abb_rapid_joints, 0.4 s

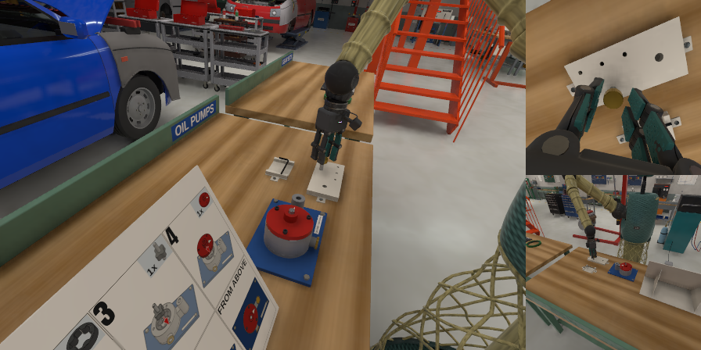R joints 147 46 5 132 -80 -41 -78, 522 -359 71, 0 0 -100, 76 65 0, 39. Torso joints 675. Base. Camera 633 423 477, 8 -83 -55, -99 -14 8
MoveAbsJ [147.3,45.8,5.1,131.7,-79.6,-41.1,-78.5], vmax, fine, tool0;
g_MoveTo 39.2;
Set_torso [674.8];
Set_base [0.0,0.0,0.0];

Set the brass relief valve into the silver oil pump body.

MoveAbsJ [146.5,45.6,5.0,131.6,-80.4,-40.4,-77.9], vmax, fine, tool0;
